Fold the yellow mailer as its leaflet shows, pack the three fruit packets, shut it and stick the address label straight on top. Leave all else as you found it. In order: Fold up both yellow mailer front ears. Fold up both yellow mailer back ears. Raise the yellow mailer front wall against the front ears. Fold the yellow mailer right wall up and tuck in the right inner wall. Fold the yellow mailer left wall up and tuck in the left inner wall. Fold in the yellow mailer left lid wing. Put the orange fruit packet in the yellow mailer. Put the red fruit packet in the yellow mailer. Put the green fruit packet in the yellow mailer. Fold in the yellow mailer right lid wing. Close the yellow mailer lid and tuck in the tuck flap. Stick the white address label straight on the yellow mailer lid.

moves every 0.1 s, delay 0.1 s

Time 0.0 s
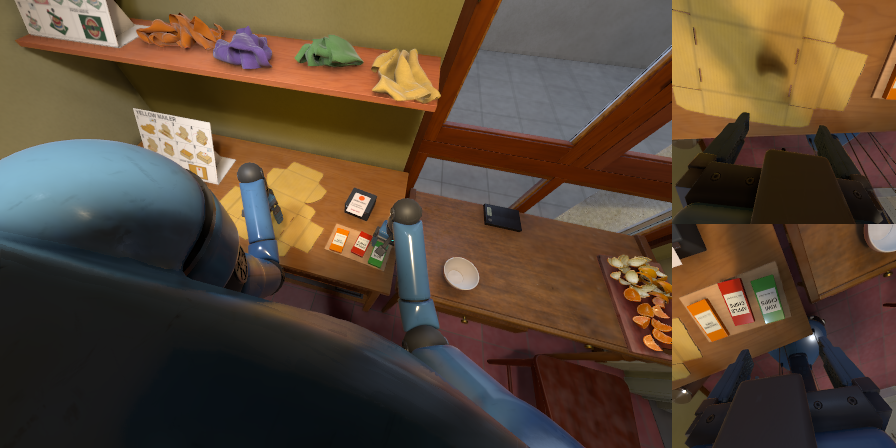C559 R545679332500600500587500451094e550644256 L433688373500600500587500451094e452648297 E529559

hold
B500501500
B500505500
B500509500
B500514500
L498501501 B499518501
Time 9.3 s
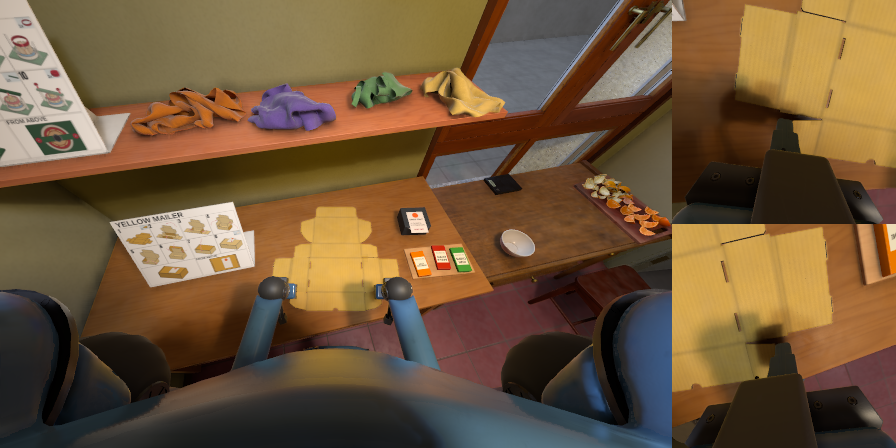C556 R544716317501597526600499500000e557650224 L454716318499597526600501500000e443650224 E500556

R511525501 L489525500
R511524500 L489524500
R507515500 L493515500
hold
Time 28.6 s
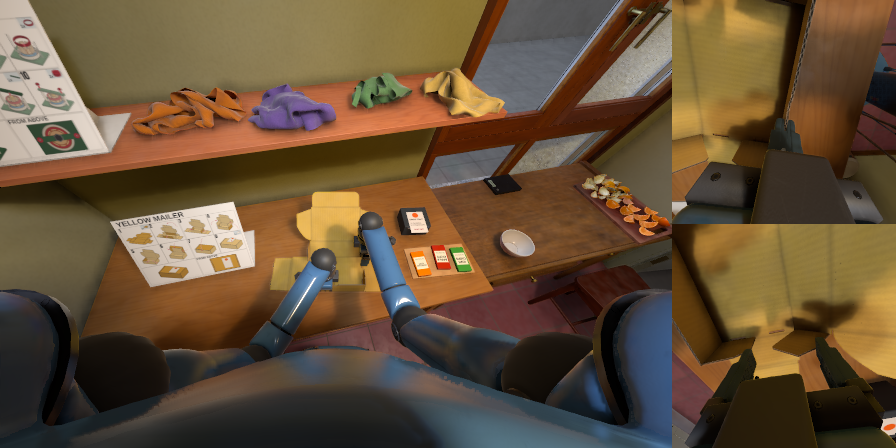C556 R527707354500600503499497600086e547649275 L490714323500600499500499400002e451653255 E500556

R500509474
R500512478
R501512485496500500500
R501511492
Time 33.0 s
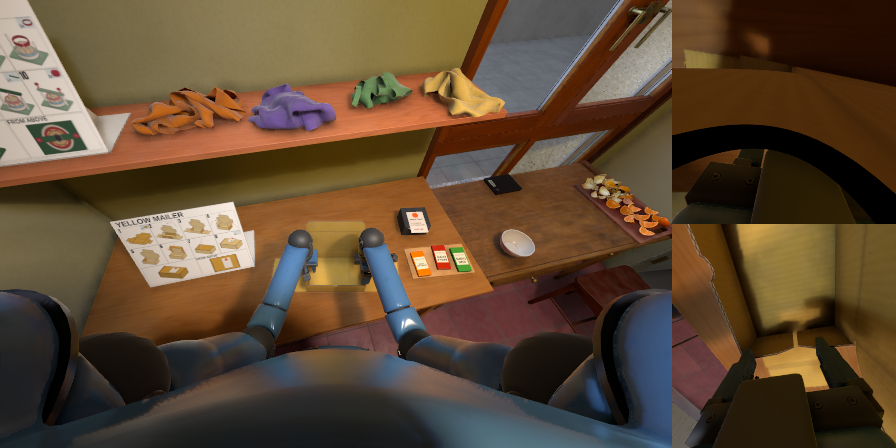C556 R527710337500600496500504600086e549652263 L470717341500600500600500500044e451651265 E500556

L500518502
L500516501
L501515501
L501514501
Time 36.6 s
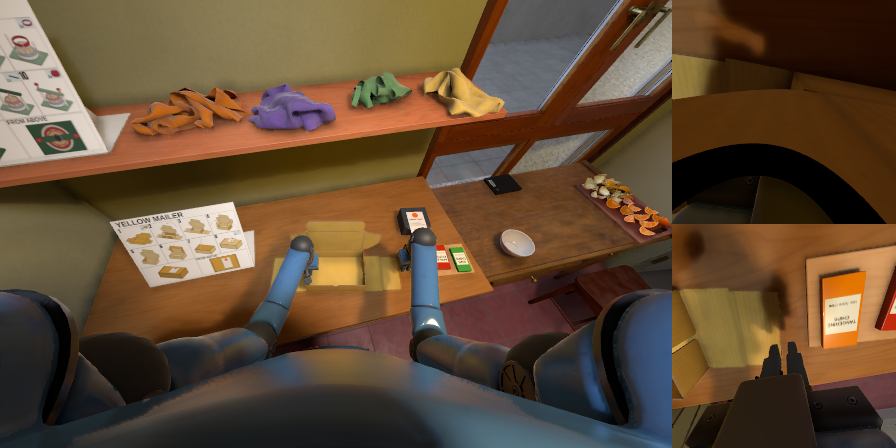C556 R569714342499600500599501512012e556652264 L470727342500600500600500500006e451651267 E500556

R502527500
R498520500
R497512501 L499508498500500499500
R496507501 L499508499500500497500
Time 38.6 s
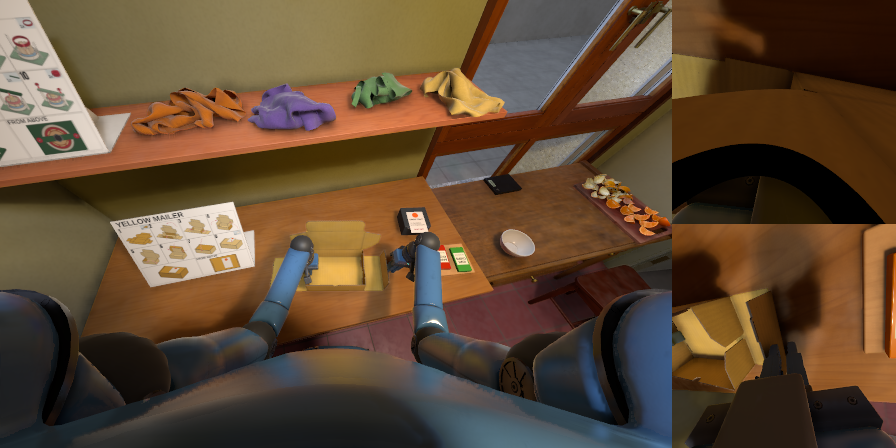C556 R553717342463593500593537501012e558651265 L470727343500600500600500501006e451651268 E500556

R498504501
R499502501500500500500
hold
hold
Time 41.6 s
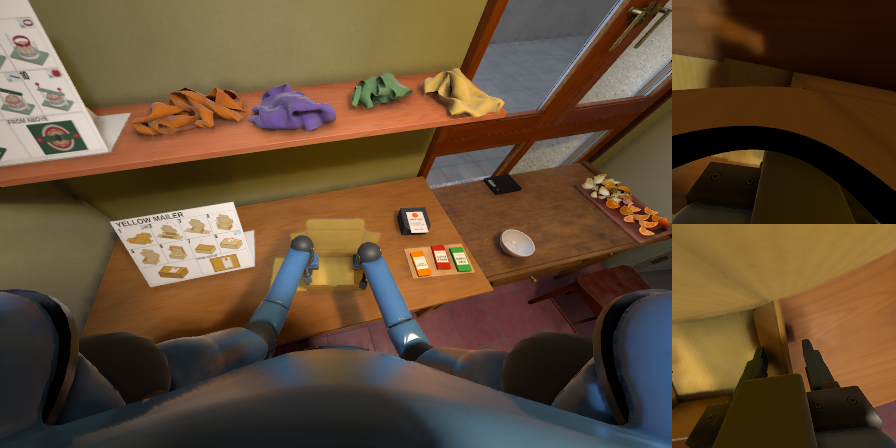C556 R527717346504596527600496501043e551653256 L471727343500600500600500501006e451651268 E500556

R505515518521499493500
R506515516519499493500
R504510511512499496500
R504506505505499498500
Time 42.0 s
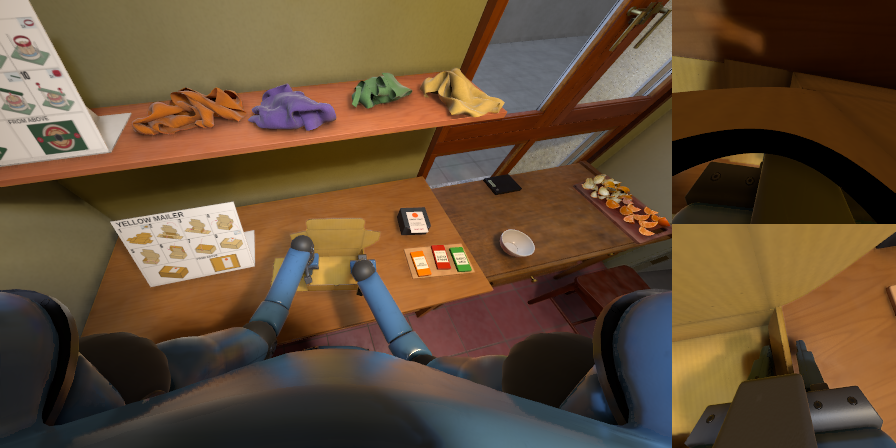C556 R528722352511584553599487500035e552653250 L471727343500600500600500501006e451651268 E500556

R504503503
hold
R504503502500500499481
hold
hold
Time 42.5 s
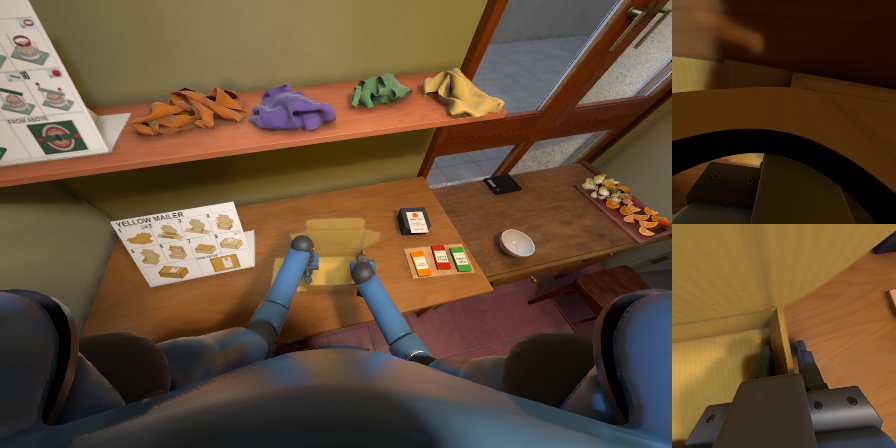C556 R528722352511583555599487501035e553653250 L471727343500600500600500501006e451651268 E500556

hold
hold
L499509498
hold
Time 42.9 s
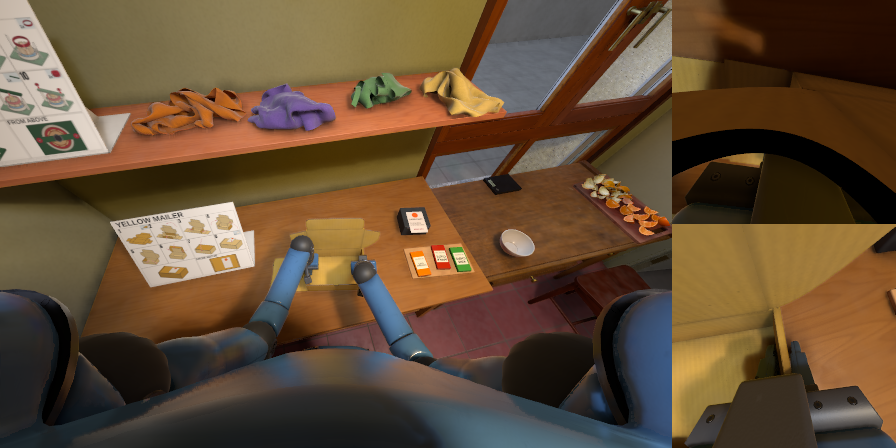C556 R528722352508584554599489502020e552653249 L470727343500600500600500501006e451651268 E500556

hold
R502504502501502496495
R502508502
R501512502
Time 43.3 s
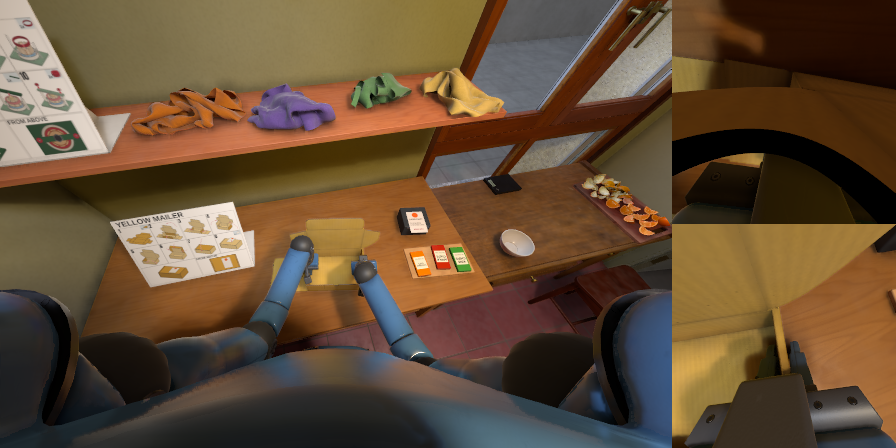C556 R528723352508584554599489502019e552653249 L470727343500600500600500501006e451651268 E500556

R501517502
R502521502
R502521502500502496500
hold
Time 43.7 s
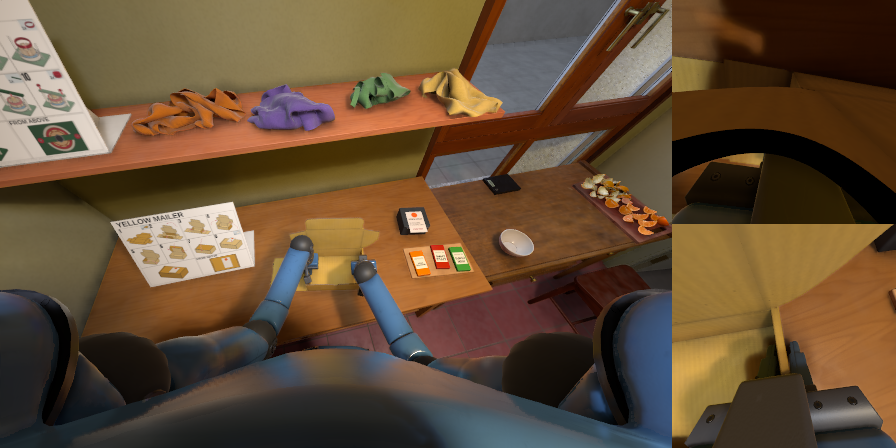C555 R528723353508583555599490502018e552653251 L470727344500600500600500501006e451650270 E500556

R501520502
hold
hold
hold
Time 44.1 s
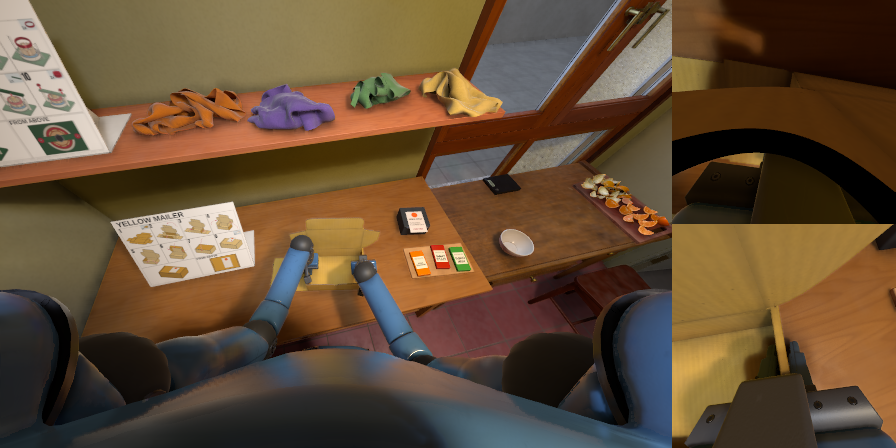C555 R528723353508584554599489502018e552653251 L470727344500600501600500501006e450650270 E500556

hold
R501519503501501497510
R501518503502501497504
R502518503
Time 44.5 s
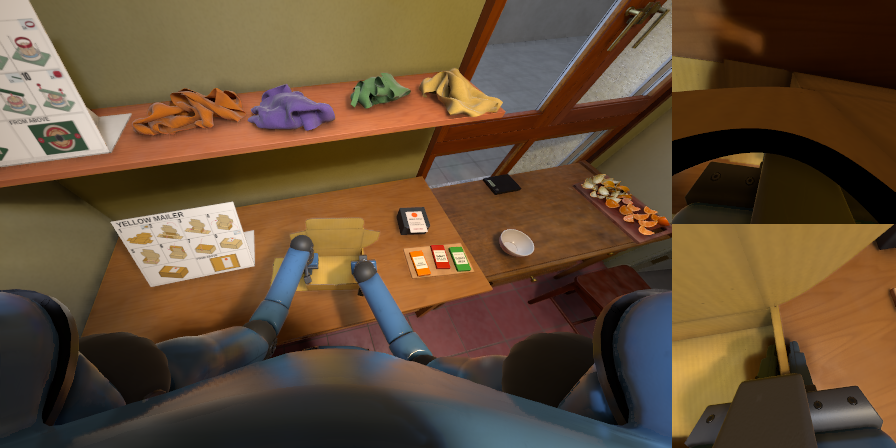C555 R528724353508584553599489502018e552653251 L470727344500600501600500501006e451650270 E500556

hold
R501516503502502497500
hold
hold
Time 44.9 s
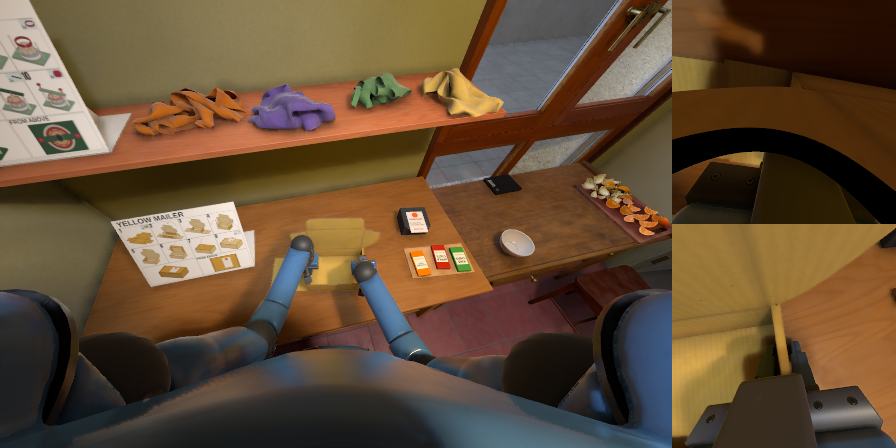C555 R528724352508585552599489503022e552653251 L470727344500600501600500501006e451650269 E500556

hold
hold
R501515504504501497500 L499505498499501500540
R500516503504500497500 L499501498499501500540
L499500498499500500540
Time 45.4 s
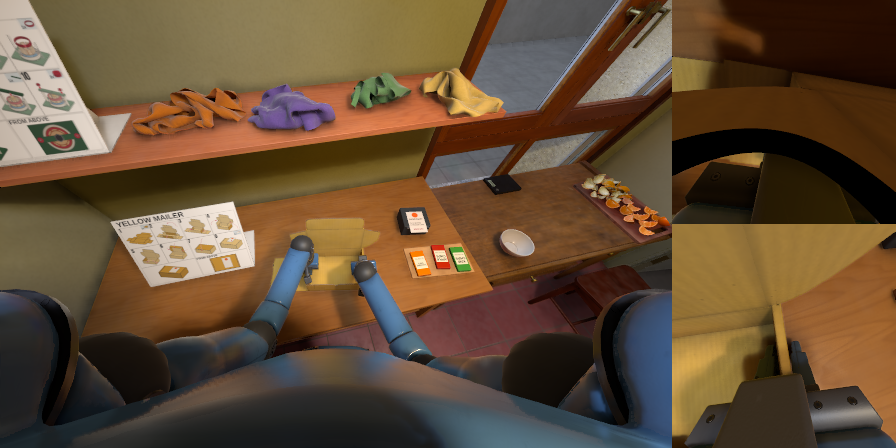C555 R528724352508585553599488504022e552653251 L470727343500600501600500500006e451650269 E500556

L499495500499500500540
L499478502500500500534
L499462503
L498454503
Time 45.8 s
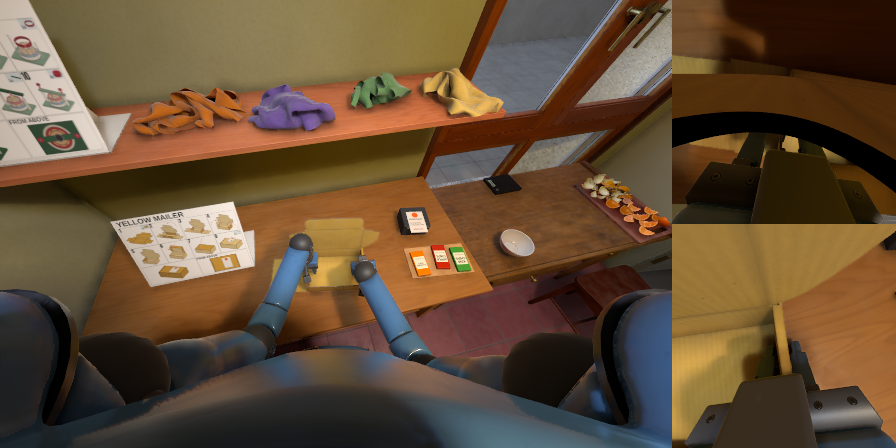C555 R527724352507585553599488505022e552653251 L470720342500600501600500501050e450651267 E500556

R502516503503502498500 L494455503
R502514505503502502500 L478469502
R501512507504502505500 L462484502499499500500
R501510509504502506500 L454496502
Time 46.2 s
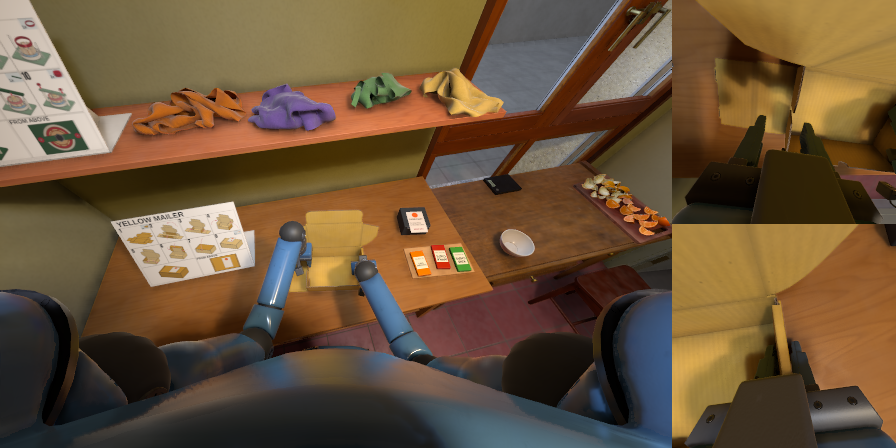C555 R527724352504585552600492505022e552653251 L464703342500600501600500501050e449651265 E500556

R502509511503502507500 L452504503
R503509510503501504500 L452509503
L453512502499499501500
L456518501
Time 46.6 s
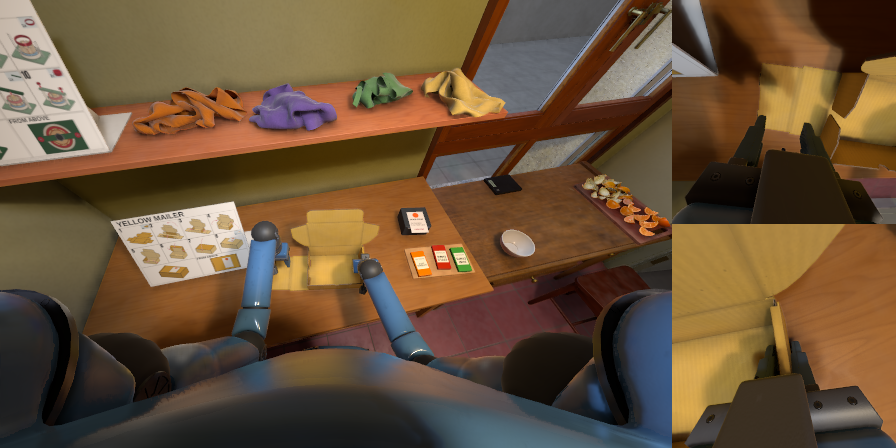C556 R527724354498585553600500503022e553653250 L443704341501600500600499502050e446652262 E500556

L458524501
L460528501
L464528501500499500500
L478518502
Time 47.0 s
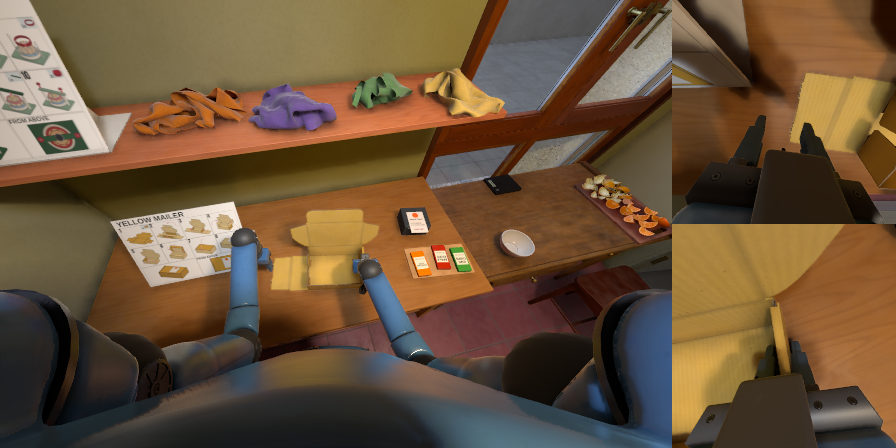C556 R527724354499585553600500503022e553653250 L424715341501600500600499502050e443652264 E500556

hold
hold
hold
hold
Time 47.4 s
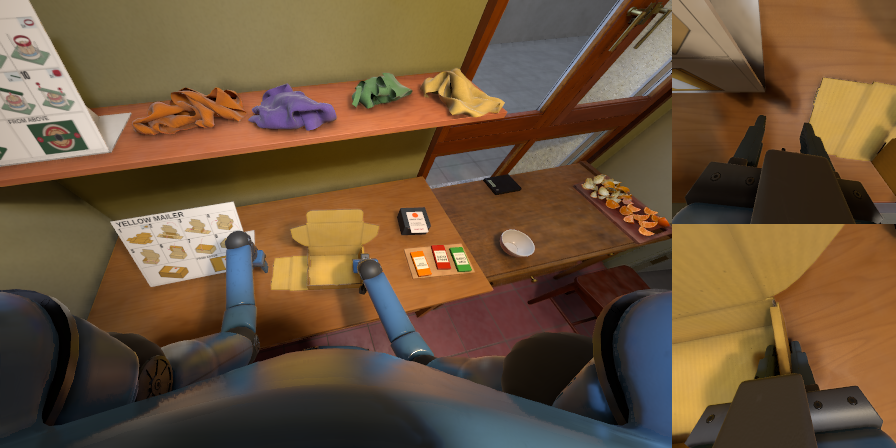C556 R527724354499585553600500503022e553653250 L421718341501600500600499503050e441651265 E500556

hold
L501502502
hold
L502502502
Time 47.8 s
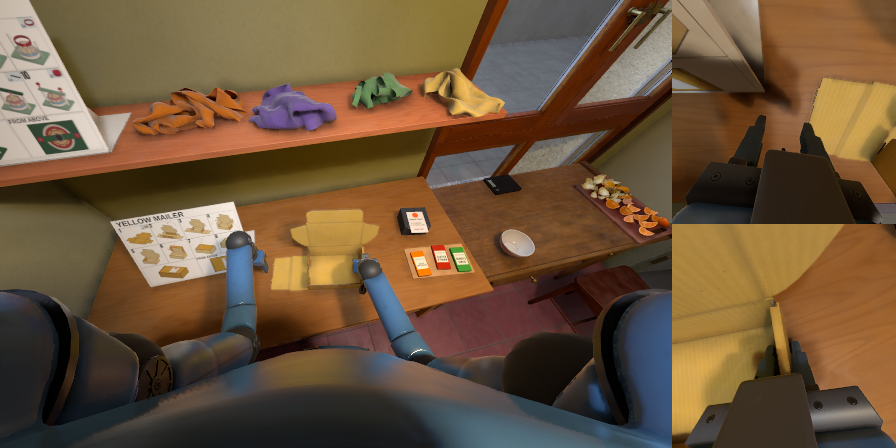C556 R527724354499585553600500503022e553653250 L421718341501600500600499503050e441651265 E500556

hold
hold
hold
R506502502502499493497
R508496501503498486496
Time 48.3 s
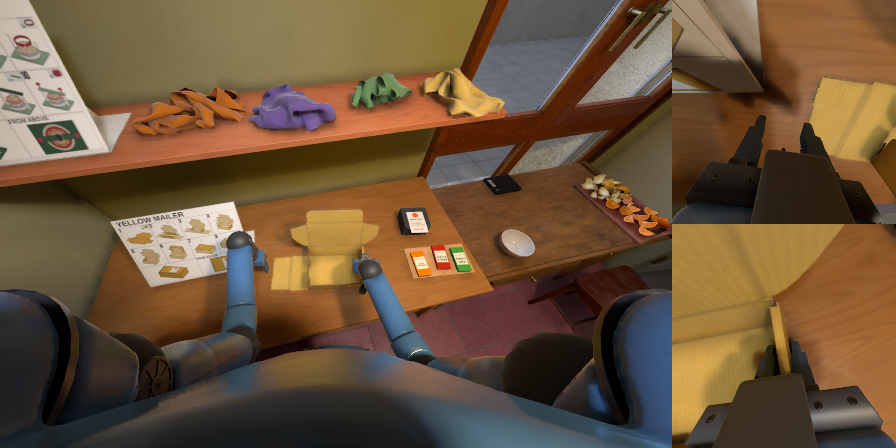C556 R527724354499585553600500503022e553653250 L421718341500600500600500503050e441651265 E500556

R506496502503498489508
R503498500
R501499499501500499497
R501501500
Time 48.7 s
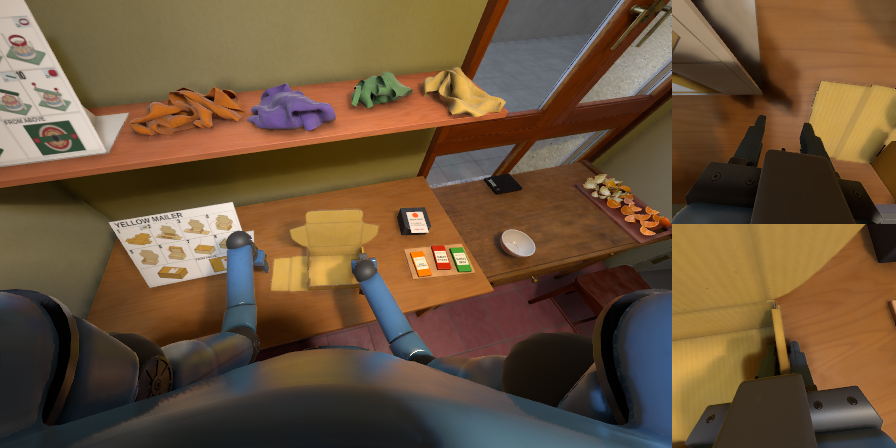C556 R529722353508583555599486505021e552653249 L421718340500600500600500503050e441651263 E500556

R501505500
R502511501500500499508
R502516500499500498508
R503520500
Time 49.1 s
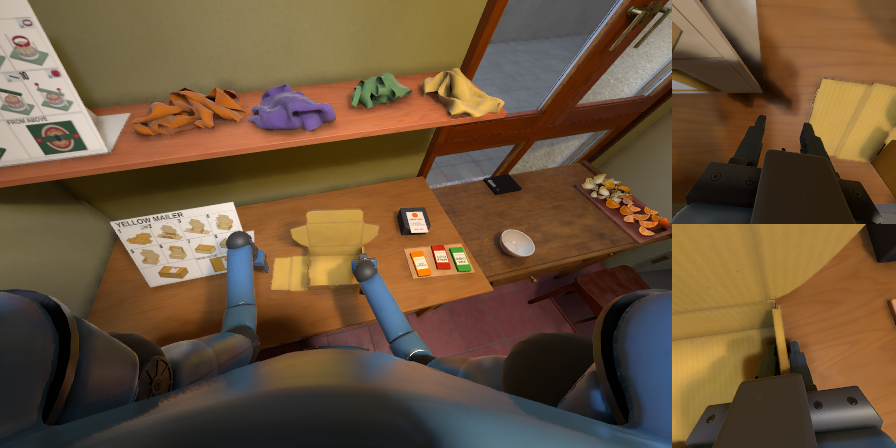C556 R529723354508583556599487505019e552653250 L421718341500600500600500503050e441651265 E500556

R503520501
hold
hold
hold
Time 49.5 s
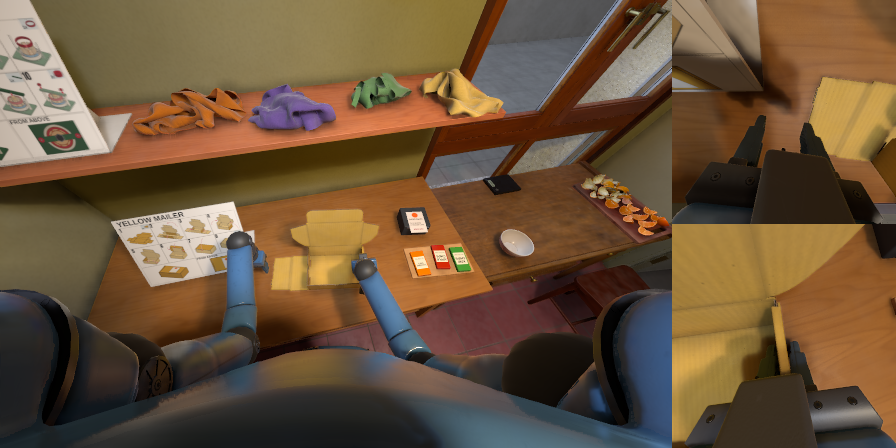C555 R529724355508584554599487506019e552653252 L421718341500600500600500503050e441651265 E500556

hold
hold
hold
R503516502
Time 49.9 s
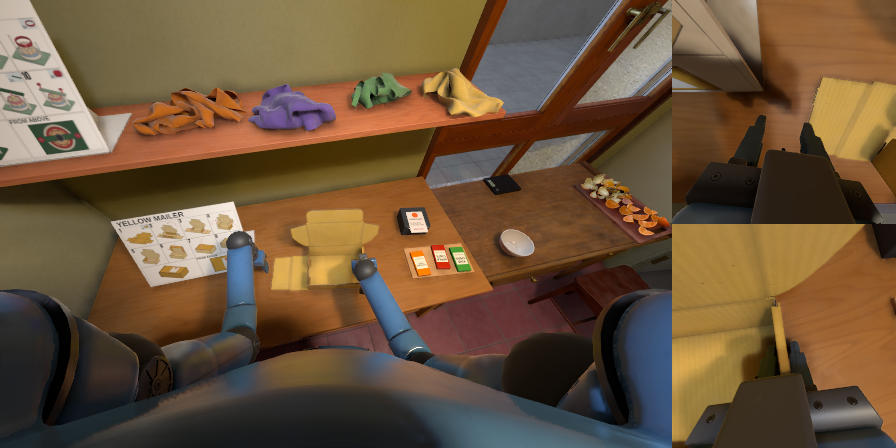C555 R529724355508584554599487505019e552653252 L421718341500600500600500503050e441651265 E500556

hold
R502511502502500499504
R501501501502500501500
R500496501502500501500
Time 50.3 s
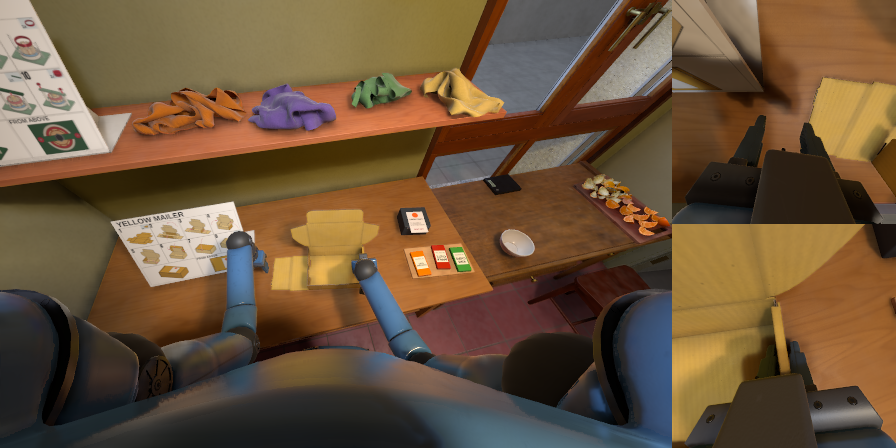C556 R529724354508584553599487505019e552653252 L421718341500600500600500503050e441651265 E500556

R500496501
R502499499502500498504
hold
R502501499501500496504
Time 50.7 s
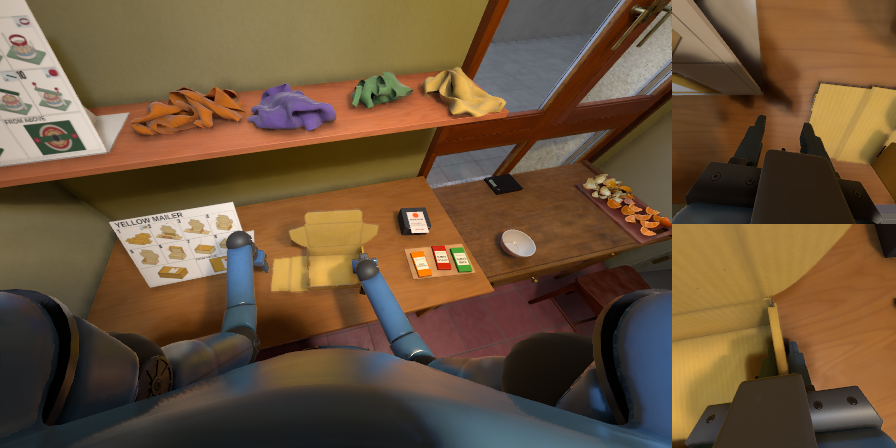C556 R528722353505584554599491505016e553653248 L421718340500600500600500503050e441651263 E500556

hold
hold
hold
R502501500
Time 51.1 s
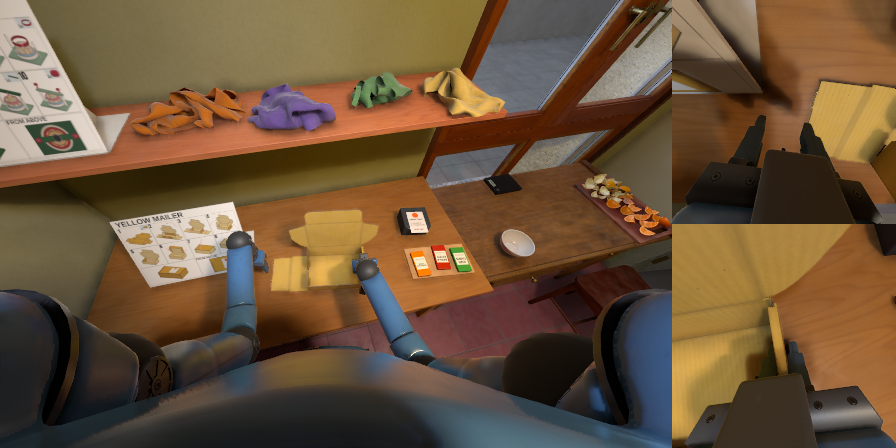C556 R528722353505584554600491505015e552653249 L421718341500600500600500503050e441651264 E500556

R502501500502500496500 L509493499500500500490
R502503500 L525480499
R503505500 L537473500
R503505500 L542474500500499500500
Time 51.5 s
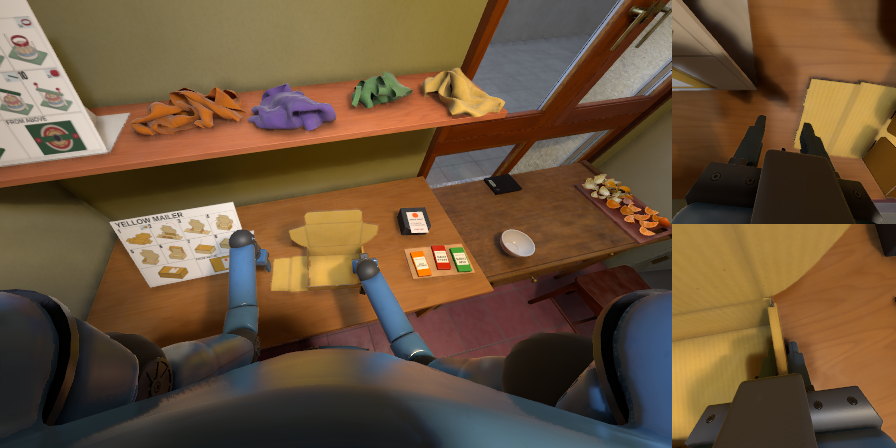C556 R528723353504584554600492505015e553653249 L426714341500600500600500503050e442652262 E500556

L544480501
L547488502
L549494503
L549496503500499500500
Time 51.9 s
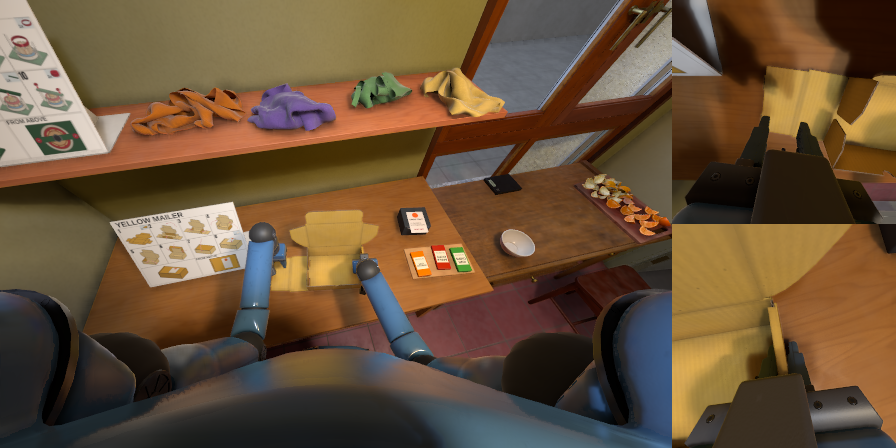C556 R528723353504584554600492505015e552653249 L446705341500600500600500504040e446652261 E500556

L548501503
L545509504500499499500
L534522504
L517538503
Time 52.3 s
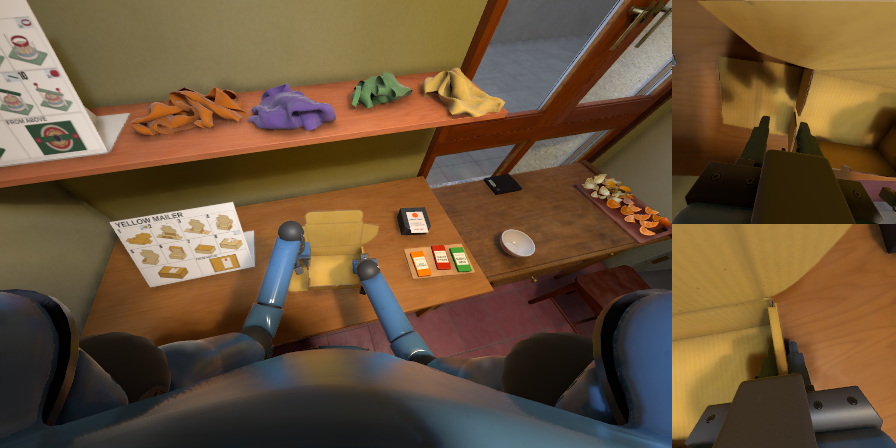C556 R528723353504584553600492505015e552653249 L467706342499600500600501505040e450651264 E500556

L504543502
L499538501
L499525501
L499510500
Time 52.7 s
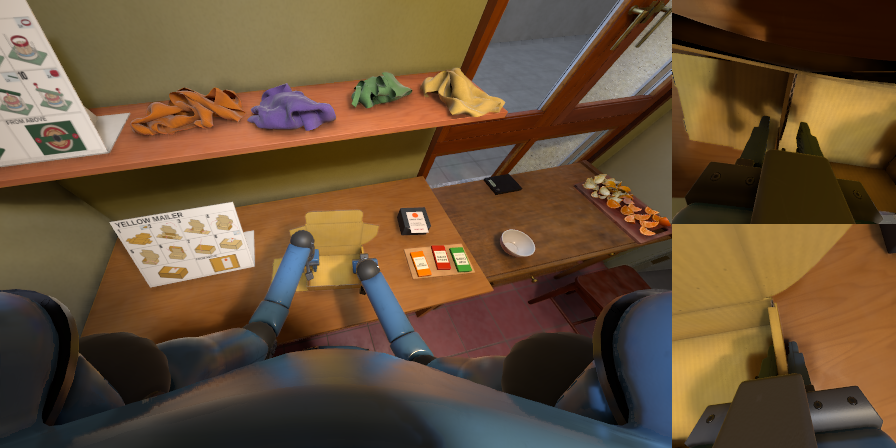C556 R528723353504584553600492505015e552653249 L471722343500600500600500506040e451650267 E500556

L500502500
hold
hold
hold
